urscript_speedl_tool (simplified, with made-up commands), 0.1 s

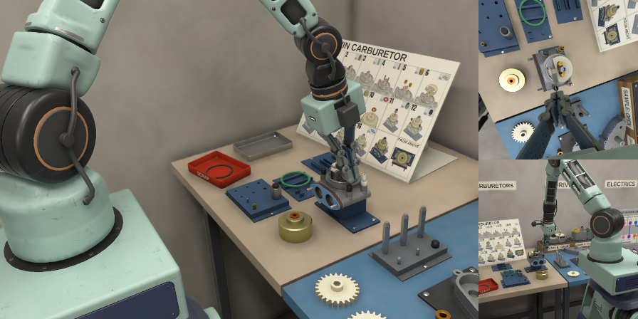R 175 466 819, 23 97 11, 86 -25 44, 1. Base. Camera 610, -4 46 89, 100 9 0

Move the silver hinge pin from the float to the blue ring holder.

speedl(in_tool([0.114, 0.020, -0.093, 0.18, -0.09, -0.02]), a=5)
rq_move(255)
set_base([0.000, 0.000, 0.00])
